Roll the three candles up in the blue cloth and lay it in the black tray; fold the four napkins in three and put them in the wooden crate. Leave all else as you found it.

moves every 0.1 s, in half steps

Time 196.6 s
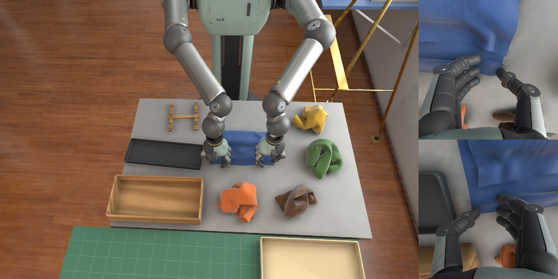C558 R497769397504600500600496493028t500477644i523522646m500522647r477522647e467676466 L546770398497600500600503493027t500523645i523478647m500478647r477478647e585671460

Rt500498501
Lt500501500
R500504504500500498500
Rt500497501
Lt500502501
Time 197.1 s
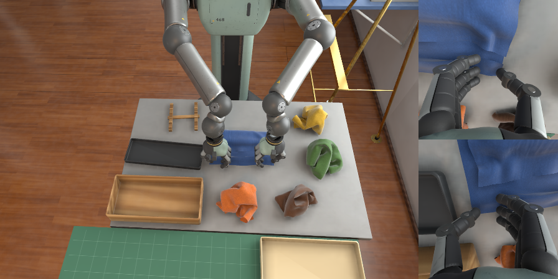C558 R497769397504600500600496492027t500477644i523522646m500522647r477522647e466676466 L546770398497600500600504493027t500523644i523478646m500478647r477478647e585672460

hold
Lm500500499
Rt500499501i500499500m500497500r500498500 Lt500500501i500501500m500502500r500502500
R500504502t500503501i500495500m500494500r500494500 L498506504t500496501i500505500m500505500r500505500
R502504502t500504501 L496506504
R504506504t500504500i500495500m500494499r500494499 L494506502t500496500i500505500m500505500r500505500
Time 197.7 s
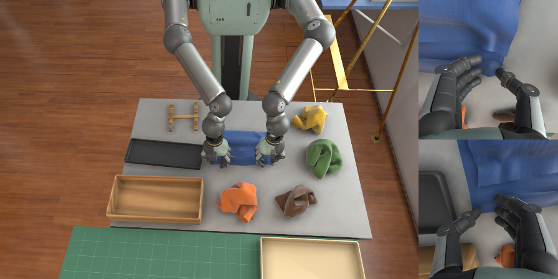C558 R497769397504600500600496492022t500478645i523518647m500518647r477517647e467676466 L546770399497600500600503493022t500521645i523481647m500482647r477482647e584671460

R504506504t500505500i500495500m500494500r500494500 L494506502t500495500i500505500m500505500r500505500
R506504504t500505500i500495500m500494500r500495500 L494506502t500495500i500505500m500505500r500505500
Ri500495500m500495500r500495500 L494504504i500505500m500505500r500505500
R506504504t500504501i500495500m500494500r500494500 L494504504t500496500i500505500m500505500r500505500
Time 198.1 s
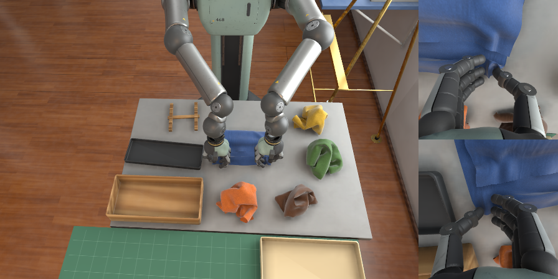C558 R498769397504600500600496492010t500484644i523513647m500511647r477512647e467677466 L545770399497600501600503493011t500516644i523487647m500487647r477487647e584672460

Rt500504501i500495500m500494500r500495500 L496506502t500496501i500505500m500505500r500505500
R506504504t500504501i500495500m500494500r500495500 L496506502i500505500m500505500r500505500
Rt500504501i500495500m500494500r500494500 L496506502t500496501i500505500m500505500r500506500
Rt500505500i500495500m500493499r500494500 Lt500496500i500505500m500506500r500506500
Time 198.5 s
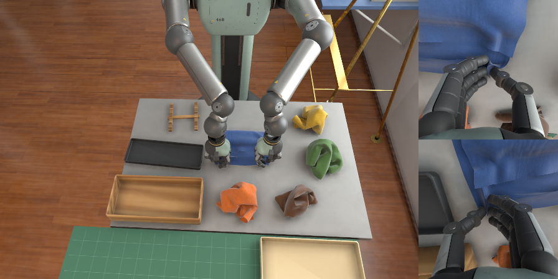C558 R499769397504600500600496492000t500488645i523507647m500506648r477506647e468677466 L544770399496600500600504493002t500512645i523492647m500492647r477493647e583672460

Rt500501500i500495500r500494500 Lt500495500i500505500m500506500r500506500
Ri500495500m500497499 L500506504t500499500i500506500m500507500r500505500
Rt500505498i500498499m500494498r500498499 Li500506500m500502499
Rt500512495i500496497m500491496r500496497 Lt500492497i500503498m500506497r500504498
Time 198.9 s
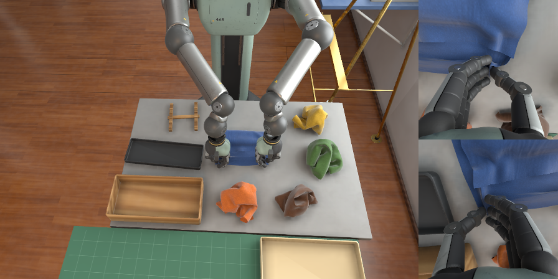C558 R499769397504600500600496492000t500488645i523503647m500506648r477500647e468677466 L544770399496600500600504493000t500512646i523497647m500494648r477499647e583672460

Rt500517492i500494496m500488495r500494496 Lt500486494i500505497m500509496r500506497
Rt500518492i500494497r500494497 Lt500481491i500506496m500513495r500508496
hold
Rm500487494 Lr500503498
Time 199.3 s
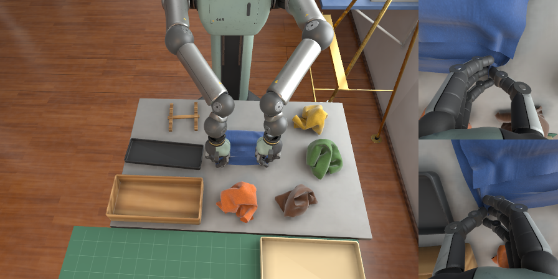C558 R499769397505600500600495492000t500490645i523500645m500507648r477494643e468677466 L544770399496600500600504493000t500510645i523500645m500493648r477506644e583672460

Rt500517492
R500504504
R500502504 L500502504498500500500
R498498504498500498500 L502498504
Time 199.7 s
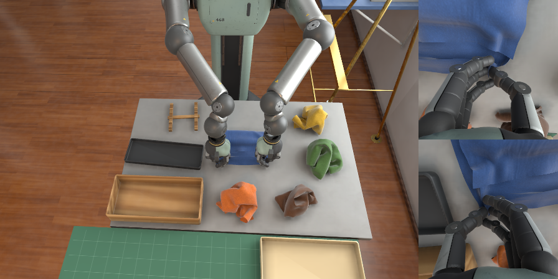C558 R500769397505600500600495492000t500491645i523500645m500508648r477493643e468677466 L544770399496600500600504493000t500509645i523500645m500492648r477507643e584672460

R496492504496500498500 L502492504496502502500
R494484506494500496500 L502486504494502504500
R494478506494500496500 L504482506494500504500t500484492
R494478506494500496500 L504480508494500504500
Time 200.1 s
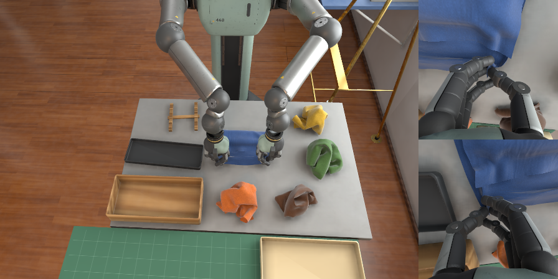C558 R499766398507600495599492493000t500492645i523497643m500508648r477493643e461673466 L544767399493600496599507492000t500508645i523501645m500491649r477507643e589669461

R496480504494498496500 L502480504494500504500
R498482504494498496500 L502482504494500504500m500516493
R498486504 L502486504496502504500
R498490504496500498500 L502490504i500501500
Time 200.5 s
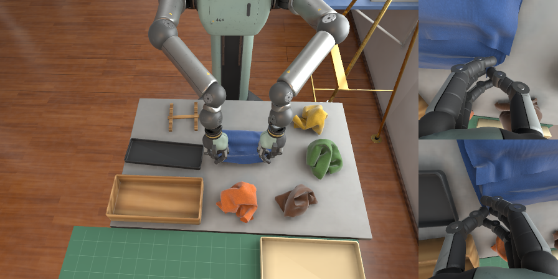C558 R499763398509599492599490494000t500492645i523497643m500509648r477493643e455671467 L545763399490599493599510491000t500506644i523504643m500490649r477507643e595667462

R498494504m500484494 L500494502498500502500
hold
R498498502
hold
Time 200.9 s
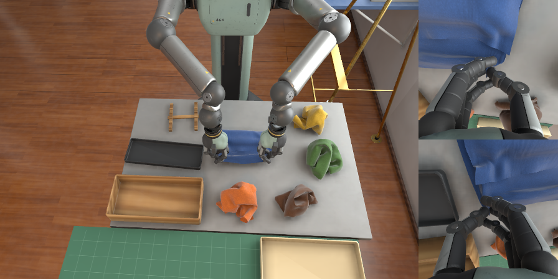C558 R499762398510599491599490494000t500493644i523497643m500509649r477493643e454670467 L545763399489599492599510491000t500506644i523505643m500490649r477507643e596667462

Lr500501500
hold
hold
R498496504 L500496502
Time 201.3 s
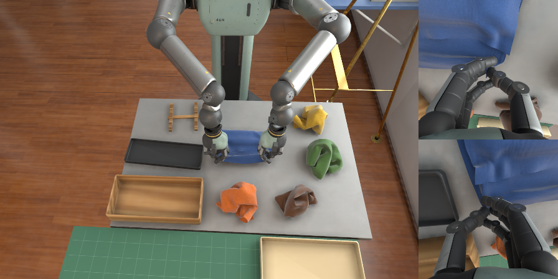C558 R499762398510599491599490494000t500493644i523497643m500509649r477493643e454670467 L545763399489599492599510491000t500506644i523505643m500490649r477508643e596667462

R498494502 L500494502
R498490502498500498500 L500488500498500500500
R498486502 L500486498
R498484502498500498500 L502482496498500502500
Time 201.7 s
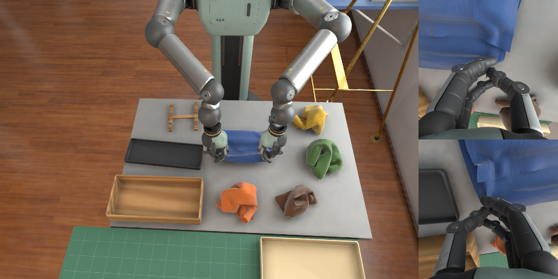C558 R498760398511599490599489494000t500493644i523497643m500509649r477493643e452669467 L545761398489599491599510491000t500506644i523505643m500490649r477508643e596666463

R500482502496500498500 L502480496496500502500
R500480500496500498500 L502480496496500502500
R498480500496500498500 L500482496496500502500
R496482502498500498500 L500482496
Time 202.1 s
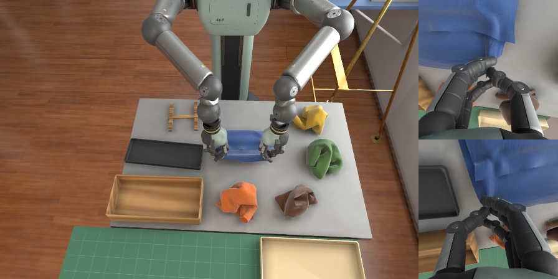C558 R498756397512598487599487494000t500493644i523497643m500509649r477493643e450667468 L545757397487598489599512491000t500506644i523505643m500490649r477508643e598665463

R498482504498500496500 L500482498498500502500
R498482506496500498500 L500480502496500502500
R498482508 L502480506
R501482512496500500500 L501482510496500500500
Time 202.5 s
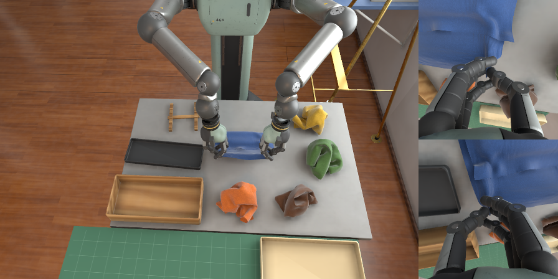C558 R498753398513598485599486495000t500493644i523497643m500509649r477493643e447665469 L545753397486598486599513491000t500506644i523505643m500490649r477508643e600663464

R501482512494500500500 L501484512494500500500
R499484514494500500500 L501484514494500500500
R499484516 L501482514496500500500
R499484516496500500500 L501484514496500500500
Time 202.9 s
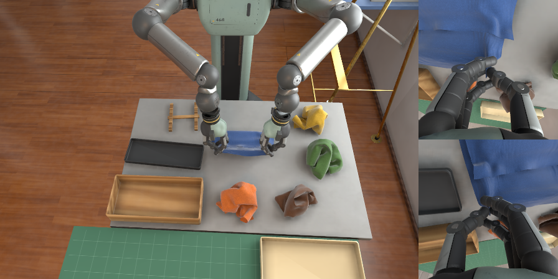C558 R499749401513597481599486495000t500493644i523497643m500509649r477493643e443663470 L546750399486597483599513490000t500506644i523505643m500490649r477508643e604661466

R499484514494500500500 L501484514496500500500
R499484514 L499484516496500500500
R501484516496500500500 L501484516494500500500e508486508
R501484516496500500500 L501484514e508488508
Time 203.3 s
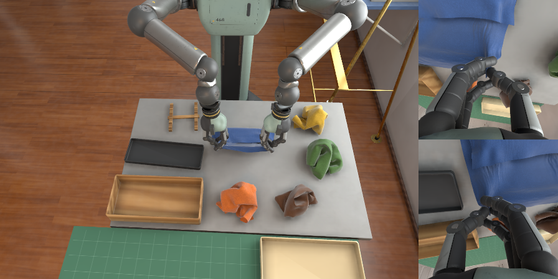C558 R499746403513597478599486495000t500493644i523497643m500509649r477493643e440660472 L546747402485597479599513490000t500506644i523505643m500490649r477508643e607658468

R499482514496500500500 L501484516496500500500
R499484514496500500500 L499484514496500500500
R499486514496500500500 L501486512496500500500
R499490510496500500500 L501488510
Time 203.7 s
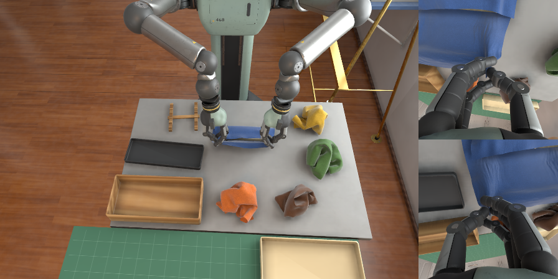C558 R499743406512596475599486496000t500493644i523497643m500509649r477493643e437658473 L546744404485596476599513489000t500506644i523505643m500490649r477508643e610657470

R500492508 L501492510498500500500
R500494506 L500494506
hold
hold
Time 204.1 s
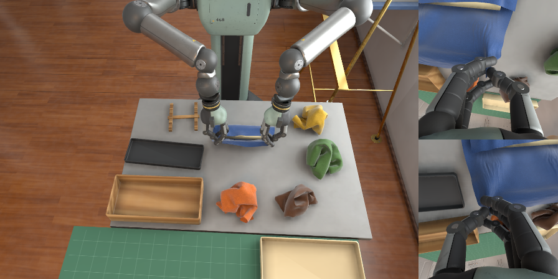C558 R499742406512596474599486496000t500493644i523497643m500509649r477493643e436658474 L546743405485596476599513489000t500506644i523505643m500490649r477508643e611656471

hold
hold
hold
hold
R500498502498500500500
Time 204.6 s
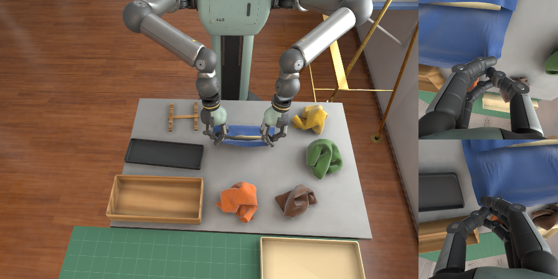C558 R499742406512596474599486496000t500493644i523497643m500509649r477493643e436658474 L546743405485596476599513489000t500506644i523505643m500490649r477508643e611656471

hold
hold
hold
hold
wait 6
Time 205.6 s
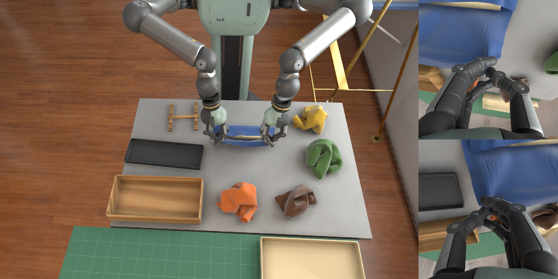C558 R499742406512596474599486496000t500493644i523497643m500509649r477493643e436658474 L546743405485596476599513489000t500506644i523505643m500490649r477508643e611656471

hold
R499496510e500494502 L501496510498500500500
R499494518498500500500 L499494518496500500500
R500490528494500500500 L500490528494500500500
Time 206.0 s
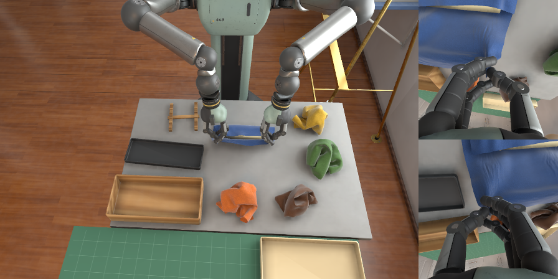C558 R499742409512595472599486496000t500493644i523497643m500509649r477493643e435656475 L546743407485595474599513489000t500506644i523505643m500490649r477508643e613656472

R500488536492500500500 L500488534494500500500
R500486542492500500500 L502486540494500500500
R501488544492500500500 L503486544492502498500
R503490544492500500500 L501490546492500500500
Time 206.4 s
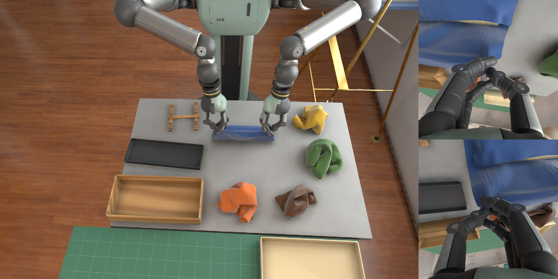C558 R499739417512593466599486497000t500493644i523497643m500509649r477493643e429655478 L546740416485594469599512488000t500506644i523505643m500490649r477508643e618655475

R503492544492500500500 L501492546492500500500e521492517
R503498546494500500500 L503496546494500500500
R501500548494500500500e488492509 L501500548494500500500
R501502546492500500500e492490508 L501502546492500500500
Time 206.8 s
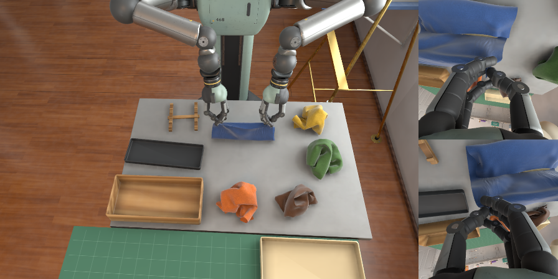C558 R500739427512591461599486498000t500493644i523497643m500509649r477493643e426653480 L547740425484592463598512487000t500506644i523505643m500490649r477508643e623653479

R501504546492500500500 L503504546492500500500
R501510546492500500500 L503508546492500500500
R501512544492500500500 L501512544492500500500
R500518542492500502500 L500518542492500500500
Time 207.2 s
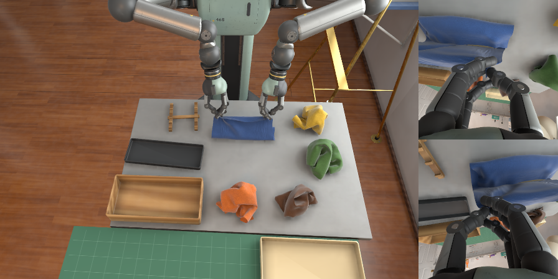C558 R500741436512589455599486499000t500493644i523497643m500509649r477493643e424652481 L547742435484589457598512487000t500506644i523505643m500490649r477508643e627654481

R502520542492500502500 L502520540492500500500
R502522540492500500500 L502522540492500498500
R502524538492500500500i500499500 L502524538492500498500e498504494
R500528536492500500500 L500528536492500500500e496508492
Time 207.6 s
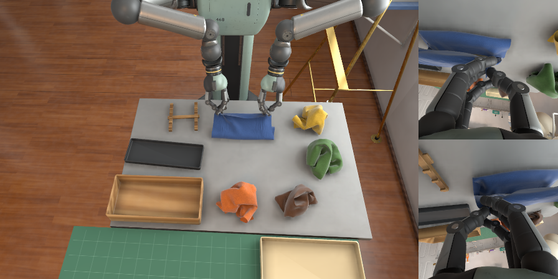C558 R501747444511586450599487499000t500493644i523496643m500509649r477493643e427653479 L548747442484586452598511486000t500506644i523505643m500490649r477508643e627656480

R500532532492500500500 L500532532492500500500e493514488
R500536528492500500500 L502534530492502500500e491520486
R502536526492500500500 L502536526492500500500
R501538524490500501500e533516480 L501538522490500501500
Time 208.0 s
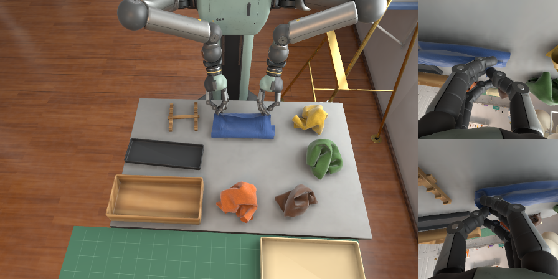C558 R501754449511583445599487500000t500493644i523496643m500509649r477493643e432657476 L548755448483583447598511485000t500505644i523505643m500490649r477508643e625659478

R501540518490500501500 L501542520492500498500
R501538512 L501538514494500498500
R498534506 L500534508
R498526504 L500526504
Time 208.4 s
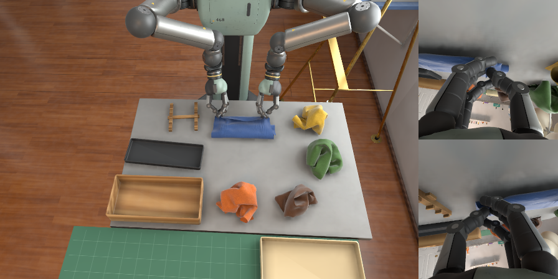C558 R502762451511581442599487501000t500493644i523496643m500509649r477493643e437662472 L549762450483581444598510485000t500505644i523505643m500490649r477508643e622666473

R498518504 L500518502
L500508502
hold
R500498502 L498498502
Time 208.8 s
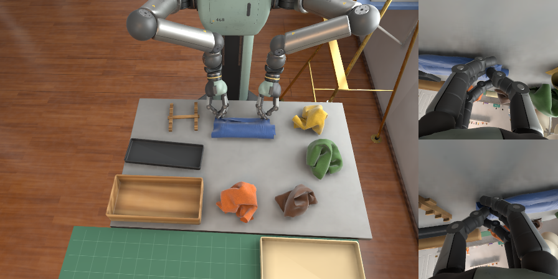C558 R502764452511581442599487501000t500493644i523496643m500509649r477493643e438664471 L549765450483581444598510485000t500505644i523505643m500490649r477508643e622668473

hold
hold
Lr500499500
Rt500508495i500505501m500489495r500506501 L500498502t500493496i500495502m500511495r500493502
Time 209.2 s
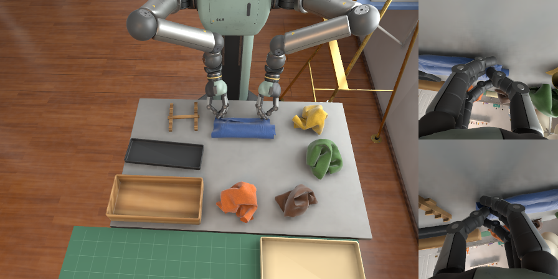C558 R502764452511581442599487501000t500493644i523496643m500509649r477493643e438664471 L549765450483581444598510485000t500505644i523505643m500490649r477507643e622668472

Rt500496499i500515503m500500497r500517503 Lt500505500i500485503m500501497r500483504
Rt500488501i500518503m500508498r500521504 Lt500513501i500479503m500493497r500478504
Rt500487501i500517502m500509498r500518502 Lt500515501i500482502m500492497
Rt500489501i500511501r500512501 Lt500512501r500488501
